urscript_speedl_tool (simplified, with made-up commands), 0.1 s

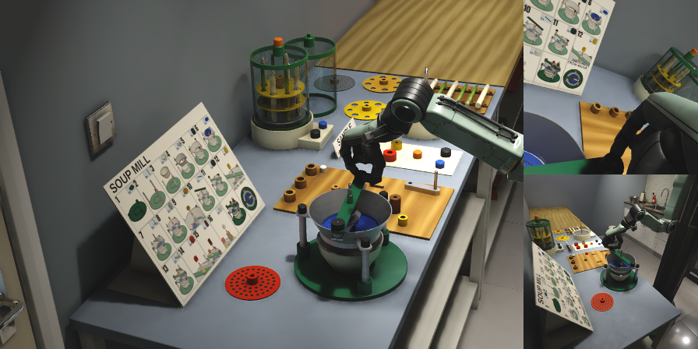R 166 894 1546, -2 100 2, -53 -3 85, 10, tips 23 36 128, 24 76 130, 8 54 76, -13 52 67. Base. Camera 1059, -3 49 87, 100 6 0

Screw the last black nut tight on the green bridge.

speedl(in_tool([-0.004, -0.006, 0.002, 0.06, -0.04, 1.36]), a=5)
rq_move(255)
set_thumb([0.000, 0.000, 0.000])
set_index([0.000, 0.000, 0.000])
set_middle([0.000, 0.000, 0.000])
set_ring([0.000, 0.000, 0.000])
set_base([0.000, 0.000, 0.00])
